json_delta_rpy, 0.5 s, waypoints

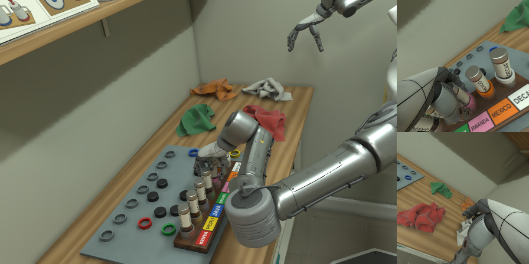R 471 -399 1102, 0 0 -100, 100 0 0, 104, tips 9 -10 133, 25 112 135, 7 113 135, -11 113 131. L 587 238 877, 0 0 -100, -99 -14 0, 34, tips 14 -25 134, 26 -76 135, 7 -75 135, -11 -46 60. Base. Camera 64 1085 1602, 48 -73 -49, -86 -49 -12

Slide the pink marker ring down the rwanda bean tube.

{"right": {"position": {"x": 0.1, "y": 0.7, "z": 0.2}, "rotation": {"roll": 0.0, "pitch": -0.1, "yaw": 0.0}}, "left": {"position": {"x": 0.1, "y": 0.4, "z": 4.4}, "rotation": {"roll": 0.4, "pitch": 0.1, "yaw": -0.3}, "grip": 0.43, "thumb": {"thumb_x": -1.3, "thumb_y": 6.5, "thumb_z": 0.0}, "index": {"index_x": 0.6, "index_y": -6.3, "index_z": 0.1}, "middle": {"middle_x": 0.0, "middle_y": -6.3, "middle_z": 0.1}, "ring": {"ring_x": 0.0, "ring_y": 0.5, "ring_z": 0.9}}, "base": {"forward": -0.3, "left": -0.6, "turn_left": 0.0}}
